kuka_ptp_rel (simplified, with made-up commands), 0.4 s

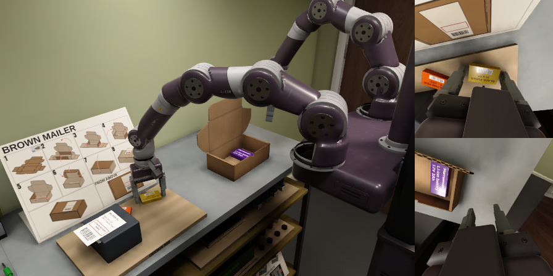R joints 2 27 32 88 5 28 -39, 480 -192 142, 7 4 -100, 54 -84 1, 44. L joints 25 64 18 57 0 41 -46, 518 407 30, -1 -1 -100, -35 -94 1, 81. Torso joints 780. Base. Camera -253 846 682, 66 -60 -46, -69 -73 -3

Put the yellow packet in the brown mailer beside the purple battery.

L: PTP_REL {A1 -0.08, A2 -0.19, A3 0.19, A4 0.19, A5 -0.33, A6 -0.53, A7 0.34}
L: GRIP(76.7)
